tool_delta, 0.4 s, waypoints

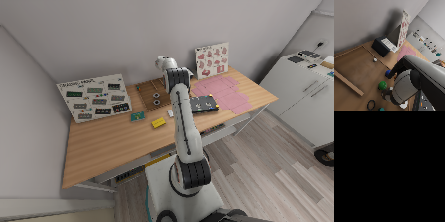R 67 668 862, 0 100 0, 85 0 53, 25, tips 21 34 177, 22 99 178, 9 62 105, -14 57 93, -31 56 84. Base. Camera 732, 0 78 63, 100 0 0

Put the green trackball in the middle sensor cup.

R505499530500500499501t500500500i500499500m500500500r500500499l500500500 B500500500
